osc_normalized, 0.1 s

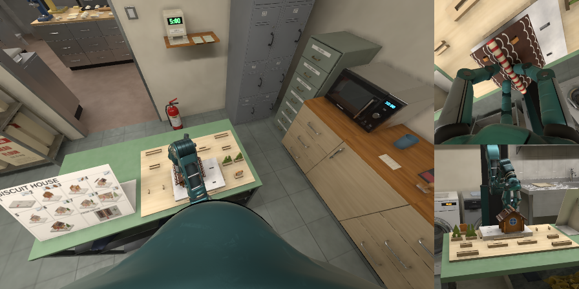R 450 155 176, 4 -2 -100, -71 -71 -2, 30, tips 0 -23 152, 20 12 152, -20 12 152. Base. Camera 103 -1 820, 59 -1 -81, -2 -100 0

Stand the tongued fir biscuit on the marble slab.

[0.017, -0.045, 0.057, 0.014, 0.014, -0.021, 0.60, 0.000, 0.000, 0.000, 0.000, 0.000, 0.000, 0.000, 0.000, 0.000, 0.000, 0.000, 0.000]
